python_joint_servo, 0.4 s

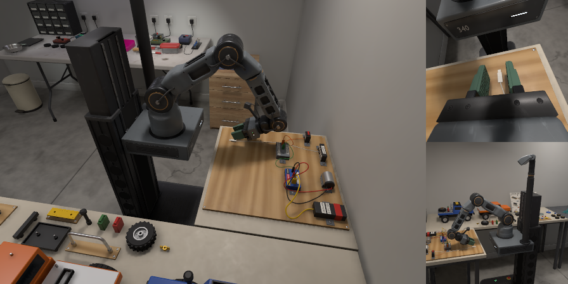R joints -4 49 100 6 93 3, 358 40 50, -88 3 -47, 4 100 0, 34. Torso joints 473. Base. Camera 428 -839 707, -15 76 -63, 98 19 -1
arm.servo_j([-0.074, 0.855, 1.740, 0.098, 1.630, 0.060])
arm.gripper.move(0.034)
torso.move(0.473)
base.move(0.000, 0.000, 0.000)

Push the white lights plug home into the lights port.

arm.servo_j([-0.077, 0.919, 1.717, 0.092, 1.589, 0.053])
arm.gripper.move(0.020)
